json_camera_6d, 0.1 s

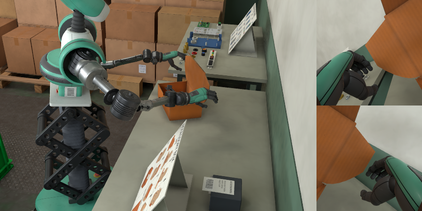R 246 -16 1769, 63 48 61, 71 -68 -20, 36, tips 15 21 124, 21 73 125, 4 73 125, -12 73 122, -27 75 109. L 147 -234 2149, 70 61 38, -70 69 20, 36, tips 15 -21 124, 21 -72 125, 4 -73 126, -12 -73 122, -28 -75 109. Base. Camera 993, 2 -87 -49
{"right": {"position": [0.246, -0.016, 1.769], "rotation": [-0.318, -0.561, 0.765, 0.708, -0.676, -0.202], "gripper": 0.036, "thumb": [0.015, 0.021, 0.124], "index": [0.021, 0.073, 0.125], "middle": [0.004, 0.073, 0.125], "ring": [-0.012, 0.073, 0.122], "little": [-0.027, 0.075, 0.109]}, "left": {"position": [0.147, -0.234, 2.149], "rotation": [0.139, 0.403, -0.905, -0.699, 0.687, 0.198], "gripper": 0.036, "thumb": [0.015, -0.021, 0.124], "index": [0.021, -0.072, 0.125], "middle": [0.004, -0.073, 0.126], "ring": [-0.012, -0.073, 0.122], "little": [-0.028, -0.075, 0.109]}, "base": [0.000, 0.000, 0.000]}

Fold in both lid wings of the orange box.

{"right": {"position": [0.246, -0.021, 1.777], "rotation": [-0.318, -0.560, 0.765, 0.707, -0.677, -0.202], "gripper": 0.036, "thumb": [0.015, 0.021, 0.124], "index": [0.021, 0.073, 0.125], "middle": [0.004, 0.073, 0.125], "ring": [-0.012, 0.073, 0.122], "little": [-0.028, 0.075, 0.109]}, "left": {"position": [0.154, -0.230, 2.142], "rotation": [0.139, 0.403, -0.905, -0.699, 0.687, 0.198], "gripper": 0.036, "thumb": [0.015, -0.021, 0.124], "index": [0.021, -0.073, 0.125], "middle": [0.004, -0.073, 0.126], "ring": [-0.012, -0.073, 0.122], "little": [-0.028, -0.075, 0.109]}, "base": [0.000, 0.000, 0.000]}
